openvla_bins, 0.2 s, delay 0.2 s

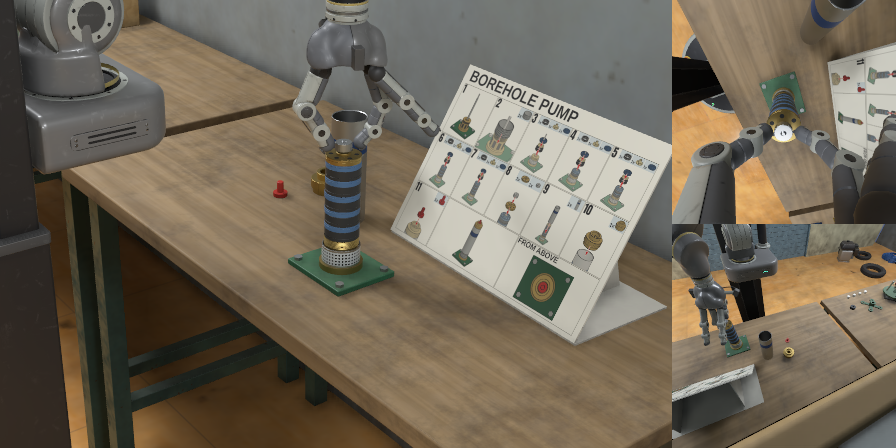R 12 -128 1596, -2 90 44, 96 -10 25, 29, tips 0 -27 176, 30 125 157, 0 25 178, -30 125 157. Base. Camera 806, 2 -90 -44

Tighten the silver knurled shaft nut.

128 128 128 128 132 130 11 128 125 128 128 128 128 128 125 128 128 128 128 128 128 128
